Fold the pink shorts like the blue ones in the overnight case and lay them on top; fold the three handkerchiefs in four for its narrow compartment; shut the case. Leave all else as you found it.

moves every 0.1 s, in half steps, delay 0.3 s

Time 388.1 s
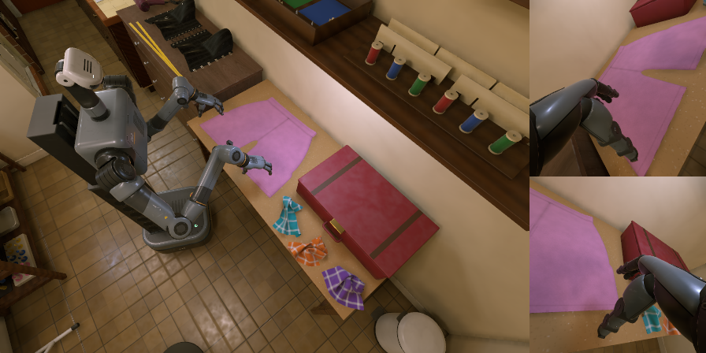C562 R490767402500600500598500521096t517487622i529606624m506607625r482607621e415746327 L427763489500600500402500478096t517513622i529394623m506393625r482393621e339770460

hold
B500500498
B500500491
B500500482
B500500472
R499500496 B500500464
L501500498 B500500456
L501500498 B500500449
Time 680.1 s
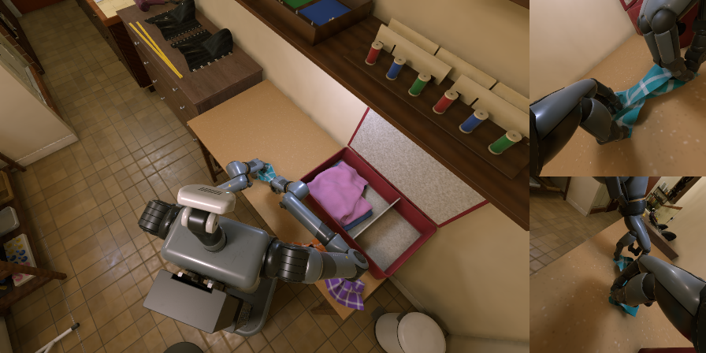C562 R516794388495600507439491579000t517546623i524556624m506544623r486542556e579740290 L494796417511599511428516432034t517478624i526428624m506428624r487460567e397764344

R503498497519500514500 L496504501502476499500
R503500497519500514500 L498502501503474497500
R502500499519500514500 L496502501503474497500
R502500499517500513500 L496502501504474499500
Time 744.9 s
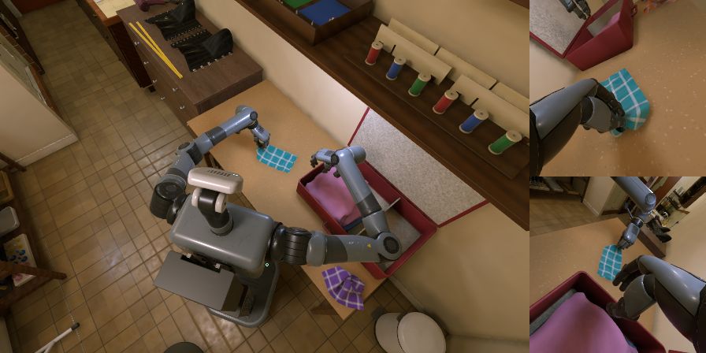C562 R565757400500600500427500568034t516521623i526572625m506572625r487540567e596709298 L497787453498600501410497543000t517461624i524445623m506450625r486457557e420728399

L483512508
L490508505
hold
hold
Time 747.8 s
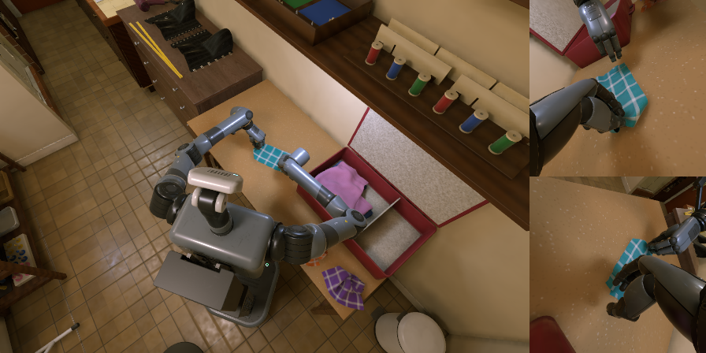C562 R533791417535593509419525554034t516521623i526572625m506572625r487540567e581733326 L491791456500600500409500543000t517461624i524445623m506450625r486457557e420729398

R496510499 L505502504
R496512499 L509502505
R498512499498498499500 L508502507
R498512499 L507502506
R496512499 L507502506
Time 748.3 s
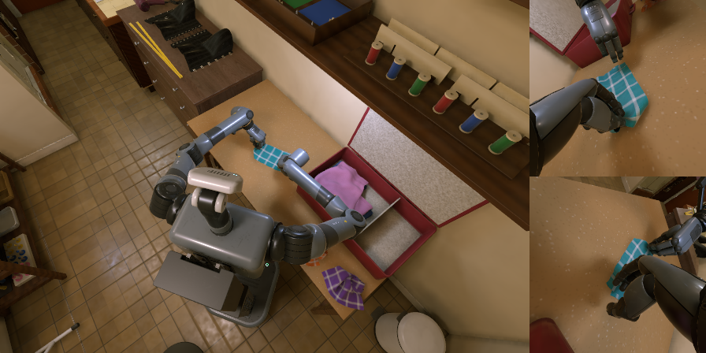C562 R533793417535593509419525554034t516521623i526572625m506572625r487540567e581733326 L492791456500600500410500543000t517461624i524445623m506450625r486457557e421728399

R496512499 L507502506
R498510499 L507502504
hold
hold
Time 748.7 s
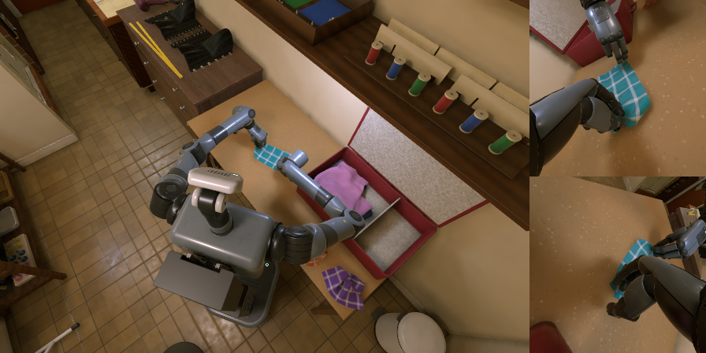C562 R532796417535593509419525553034t516521623i526572625m506572625r487540567e580734326 L494792458500600500410500543000t517461624i524445623m506450625r486457557e425727399

hold
hold
R500500500 L499500502
R500502500
R500504500
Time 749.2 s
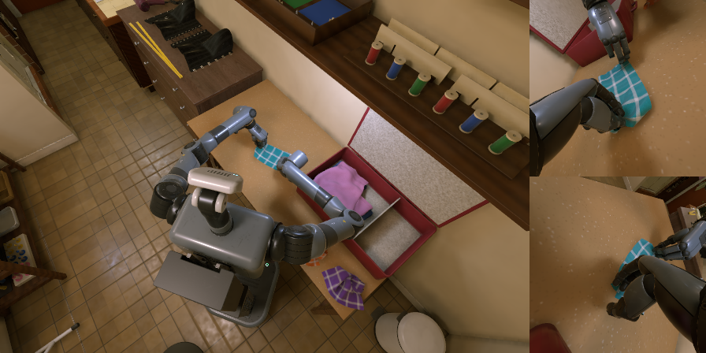C562 R532797417535593509419525553034t516521623i526572625m506572625r487540567e580735326 L495792458500600500410500543000t517461624i524445623m506450625r486457557e427727399

hold
R498502499
R498504499
R500504500
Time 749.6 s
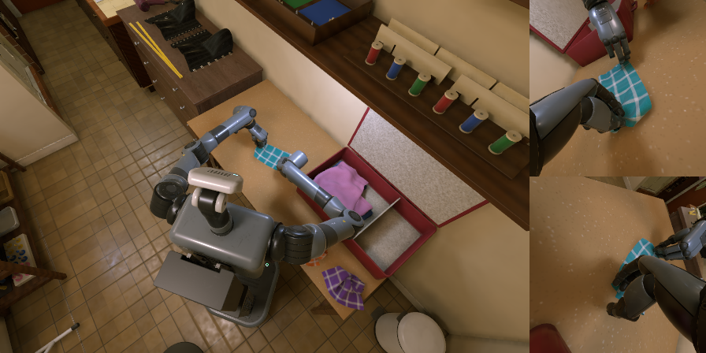C562 R532797417535593509419525553034t516521623i526572625m506572625r487540567e580735326 L495792458500600500410500543000t517461624i524445623m506450625r486457557e427726399

R500502500
R500502500
hold
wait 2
R501504498
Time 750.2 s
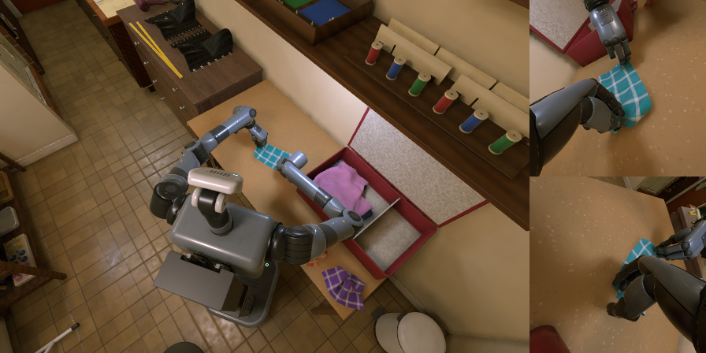C562 R532798417535593509419525553034t516521623i526572624m506572625r487540567e579735326 L495792458500600500410500543000t517461624i524445623m506450625r486457557e427726399

R502504501
R506504502i500500501
R510502503
R513504506
R513504506
R513504506i500501500
R513504506
R513502506i500502500
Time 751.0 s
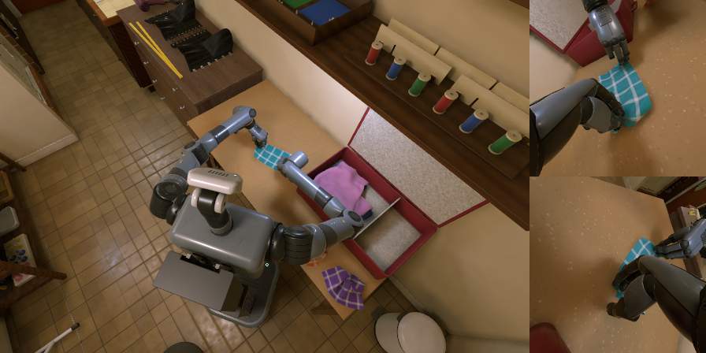C562 R533798418534593509419525553033t516521623i526571625m506572625r487540567e579735326 L495792458500600500410500543000t517461624i524445623m506450625r486457557e427726399

R515502506i500502500
R513504506
R511502505
R513502506
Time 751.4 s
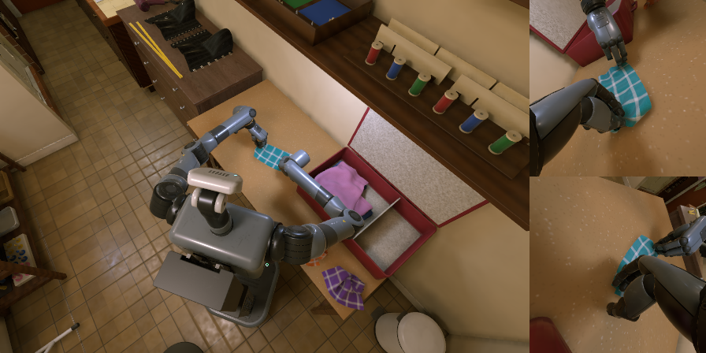C562 R535798419534593509419525553034t516521623i526571625m506572625r487540567e580734326 L495792458500600500410500543000t517461624i524445623m506450625r486457557e427726399

hold
R506504502
hold
hold
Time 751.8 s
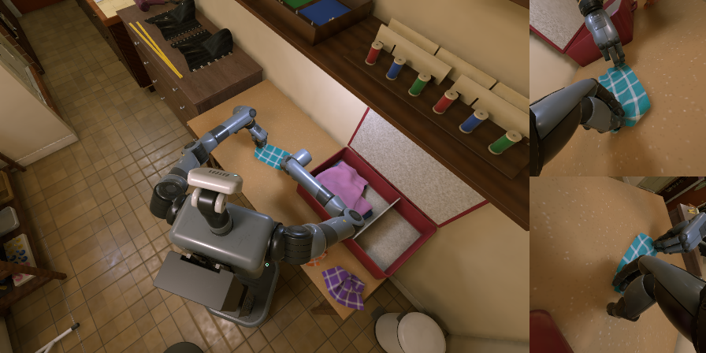C562 R537798420535593509419525553034t516521623i526572625m506572625r487540567e580734327 L495792458500600500410500543000t517461624i524445623m506450625r486457557e427726399

R504502501t500497500i500504500m500503500 Lt505463481m500518489
R504500501t500492500i501511500m500509500 Lt503475488i500506497m500509493r500501502
R504498501t500490500i501515500m500511500 Lt501499497i501493501m500491499r500502506
R500496500i501515499 L498500501t500516500i501484502m500481500r500501506
R498496499i501513499 Lt500521500i502483501m500482500r500501506
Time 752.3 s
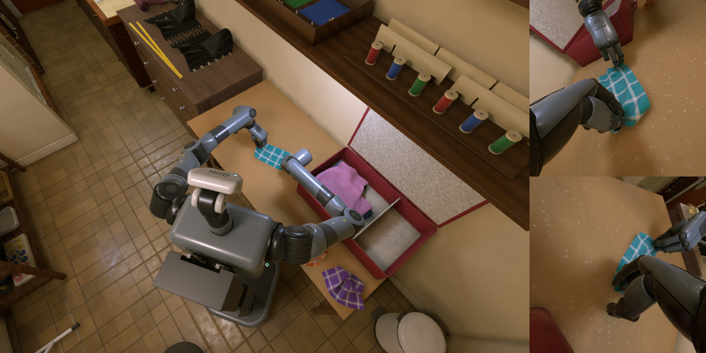C562 R537798420535593509419525553037t516520623i526573624m506573625r487540567e580734327 L495792458500600500410500543000t517461624i524445623m506450625r486458557e427726399

R500496500 Lm500485500r500501505
R500494500 L498498501t500507500i500496500m500493500
R499490502i500498501 L498496501m500498500r500500502
R499488502i499493501 L498494499
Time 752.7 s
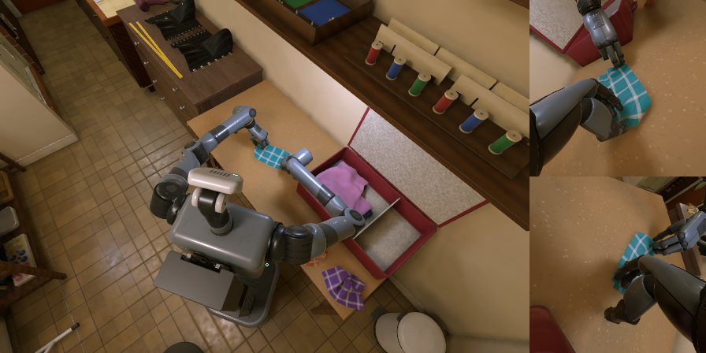C562 R537797420535593509419525553058t516511623i527588624m506583625r487540567e580733327 L494792458500600500410500543028t517475624i526429625m506432624r487460564e427726399

R499488502 L498496499
R498490501i500495500 L496496501
R497490503i500498500 L494494500501498498500
R490488514498498506500 L482482499499486496500
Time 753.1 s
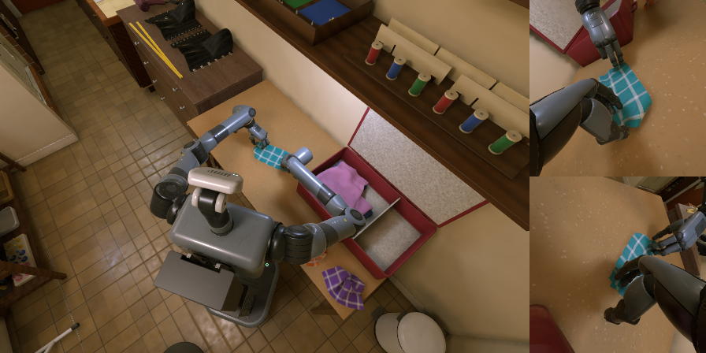C562 R537795420535593509419525553057t516511623i527586624m506583625r487540567e580733327 L494791459500600500410500543035t517479624i526428625m506428624r487460567e427726399

R483486524497498512500 L468466497497476495500
R477486529496498513500 L459458496497472495500
R477486529496496513500 L459460496498470493500
R481486530498496514500 L461460497498470493500
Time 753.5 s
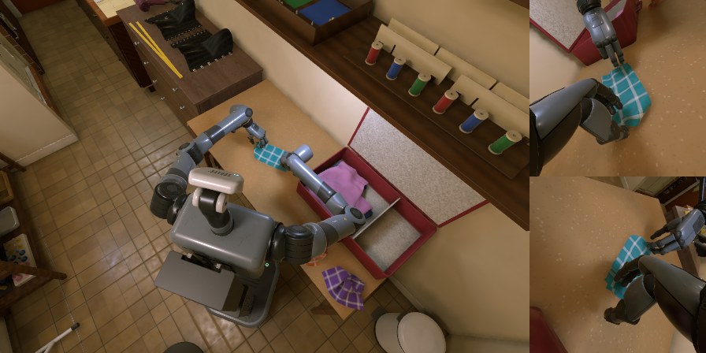C562 R536793423532594508418523552056t516511623i527583624m506583625r487540567e580732328 L491788459502600500407502536034t517479624i526428625m506428624r487460567e421728399

R481488528498498514500 L463458498497470495500e428494483
R479486529496498513500 L461458497497470495500
R478488527496498513500 L459462496500470494500
R478494525497498512500 L456468493500470494500
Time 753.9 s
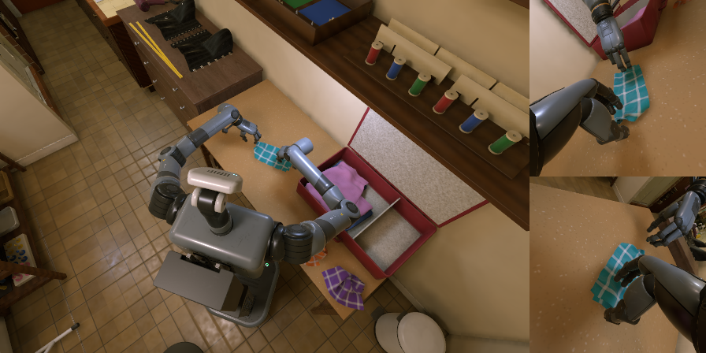C562 R531790429522597506414516549056t516511623i527583624m506583625r487540567e577732335 L482779459506600500401506513034t517479624i526428625m506428624r487460567e402730395

R480502519498498508500 L453474488499470496500
R480506517498498506500 L454478487501470496500
R478508517498498506500 L454478487501470496500
R478506517498498506500 L454478487501470496500
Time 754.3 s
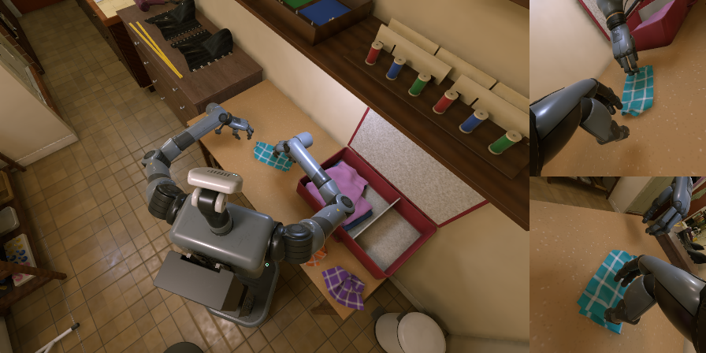C562 R526788435513599504413510548056t516511623i527583624m506583625r487540567e572731340 L473771457510599501401510490034t517479624i526428625m506428624r487460567e387729390

R480506517499498504500 L454478487501472498500
R480506517498498506500 L454478487501472498500
R480506517498498506500 L454478487501470496500
R478506517498498506500 L454478487501470496500
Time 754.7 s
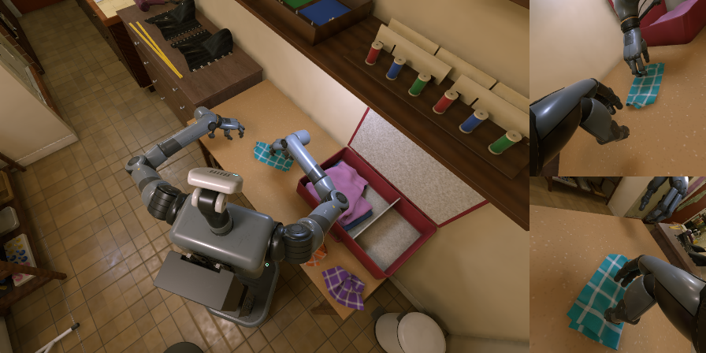C562 R521790438509600502412507546056t516511623i527583624m506583625r487540567e568732345 L462766455512599505406513467034t517479624i526428625m506428624r487460567e374727381

R478506517498498506500 L454478487501472498500
R480506517498500506500 L454478487501472498500
R481506515499500504500 L458480488501472496500
R487504509 L475488493501484498500
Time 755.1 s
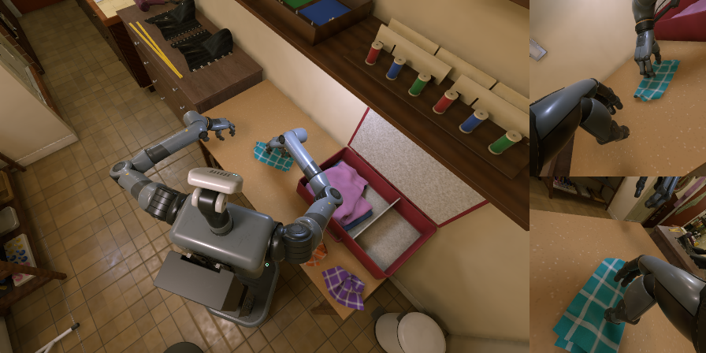C562 R516791442504600500411504545056t516511623i527583624m506583625r487540567e562732349 L452761452513599509417516447034t517479624i526428625m506428624r487460567e363722372

hold
L500500500
R502500501 L502500501500500500500
hold
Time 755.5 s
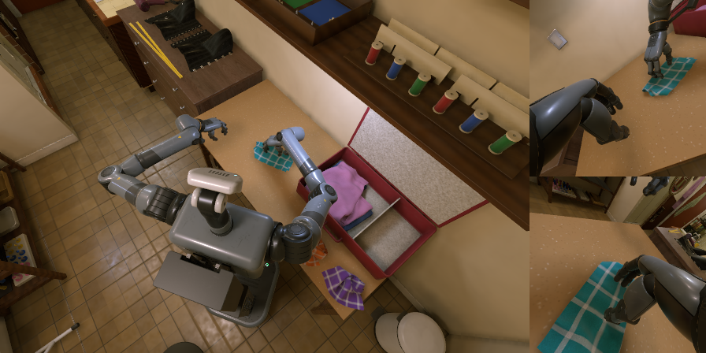C562 R513792445502600499410502544056t516511623i527583624m506583625r487540567e558732353 L444757450514598512427518435034t517479624i526428625m506428624r487460567e357718364

R500500500
R498508499499498502500
R498516501
R498518501
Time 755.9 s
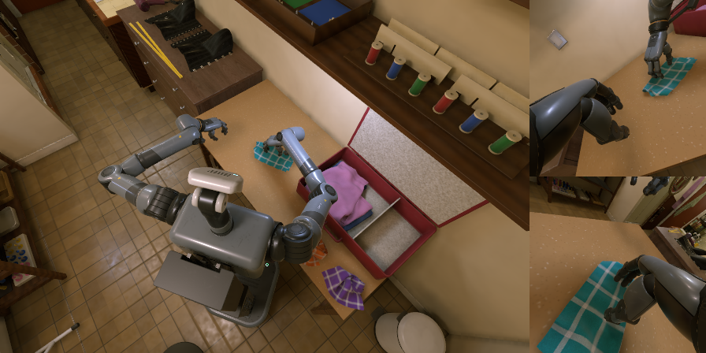C562 R513792445502600500410502545056t516511623i527583624m506583625r487540567e558732353 L444757450514598512427518435034t517479624i526428625m506428624r487460567e357718364

R498518501
R496518501
R498518499
R498512499502500501500
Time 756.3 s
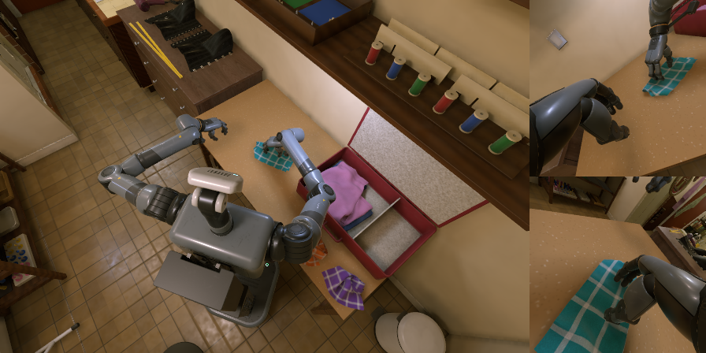C562 R512796445501600499410501544056t516511623i527583624m506583625r487540567e556732353 L444757450514598512427518435034t517479624i526428625m506428624r487460567e357718364

hold
hold
hold
R500500500
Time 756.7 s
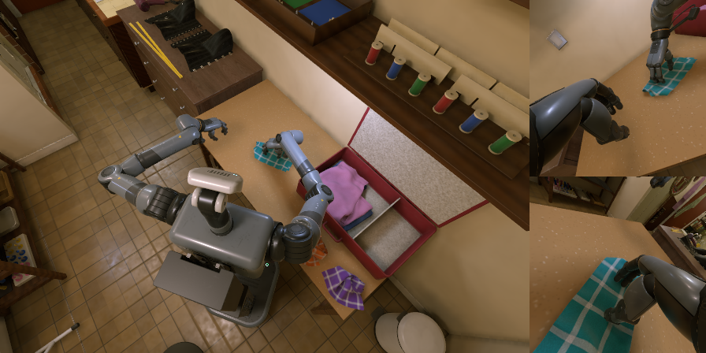C562 R512799445501600500410501544056t516511623i527583624m506583625r487540567e554734353 L444757450514598512427518435034t517479624i526428625m506428624r487460567e357718364

R500504500
R500506500
R500508500
R500506500
R501508498
hold
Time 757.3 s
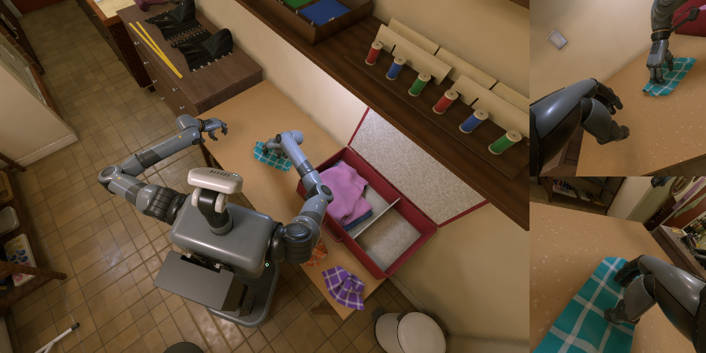C562 R512800445501600500410501544056t516511623i527583624m506583625r487540567e554734353 L444757450514598512427518435034t517479624i526428625m506428624r487460567e357718364

hold
R502508501498500499500t501500500
hold
hold
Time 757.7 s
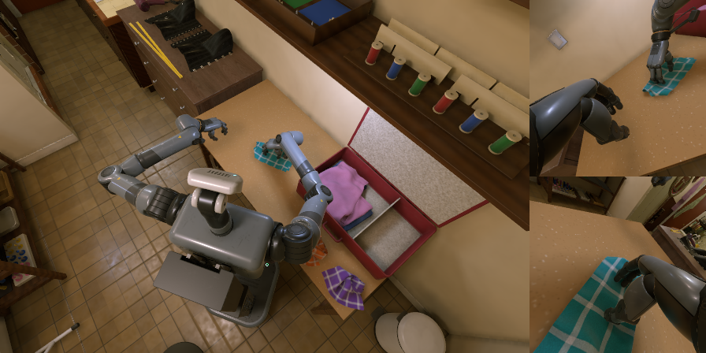C562 R512800445500600500410500544055t516511623i527583624m506583625r487540567e554734353 L444757450514598512427518435034t517479624i526428625m506428624r487460567e357718364

hold
Rt500505500i500495500m500495500
R501508498500500500500
Rt500505500i500495500m500495500
Rt500505500i500495500m500495500
Ri500495500m500495500
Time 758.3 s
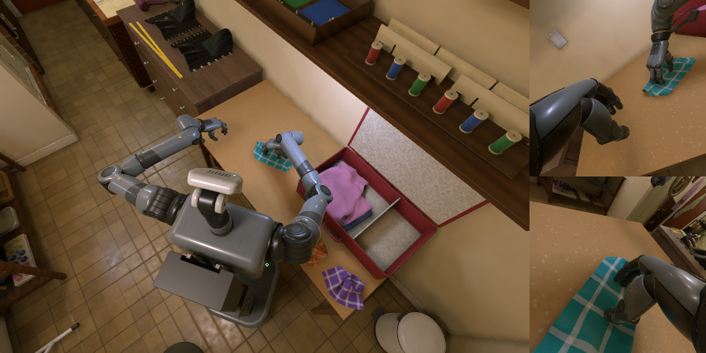C562 R512800445500600500410500544055t517511623i527582624m506582625r487540567e554734353 L444757450514598512427518435034t517479624i526428625m506428624r487460567e357718364

Rt501505500m500495500
Rt501505500i500495500m500495500
Rm500495500
Rt501505500i500495500m500495500
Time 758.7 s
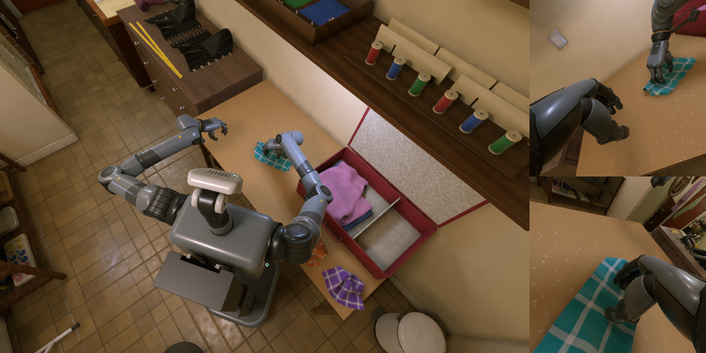C562 R512800445500600500410500544047t516513623i526578624m506576625r487540567e554734353 L444757450514598512427518435034t517479624i526428625m506428624r487460567e357718364

Rt500505500m500495500
Rt500505500i500495500m500495500
Rt500505500i500495500m500495500
Rt500506500i500495500m500495500
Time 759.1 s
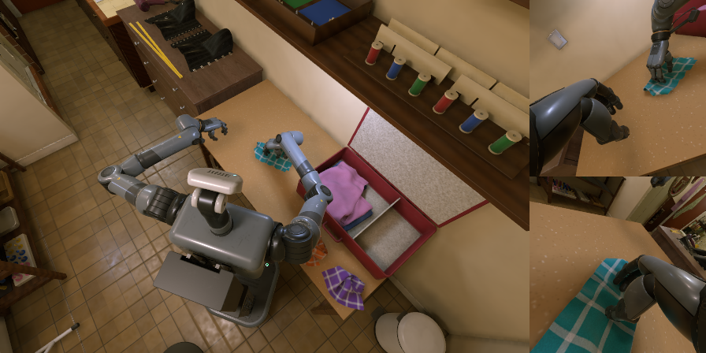C562 R511800445500600500410500544040t516516624i526575625m506570625r487540567e554734353 L444757450514598512427518435034t517479624i526428625m506428624r487460567e357718364

Rt501506500i499494500m500495500
Rt501506500m500495500
Rt501506500i499493500m500495500
R504508499t500506500i499493500m500495500
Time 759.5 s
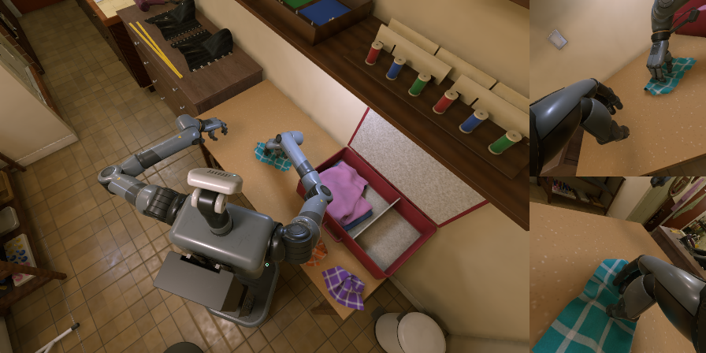C562 R511800445500600500410500544032t516519624i526573625m506563625r487540567e554734353 L444757450514598512427518435034t517479624i526428625m506428624r487460567e357718364

Rt500506500i500497500m500495500
Rt500506500i500499499m500494500
Rt500506500m500494500
R504510499t500507499m500494499
